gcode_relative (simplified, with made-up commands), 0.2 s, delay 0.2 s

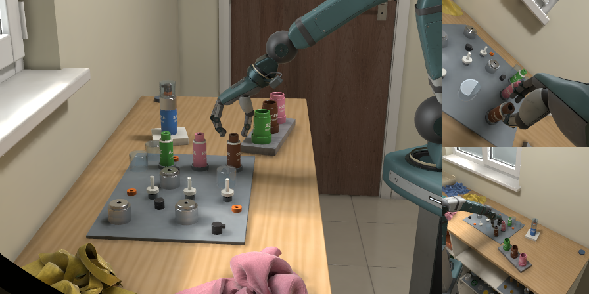R 467 -269 911, 0 0 -100, 82 -58 0, 36, tips 15 21 124, 24 73 125, 6 73 125. Base. Camera 1145 991 1411, -42 -83 -35, -89 46 -1

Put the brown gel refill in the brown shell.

G91 G1 X0.0 Y0.0 Z0.0 A0.0 B0.0 C0.0 S34.9
M100 (thumb) 0.1 3.4 0.4
M100 (index) -0.2 -2.7 0.3
M100 (middle) 0.0 -3.2 0.5
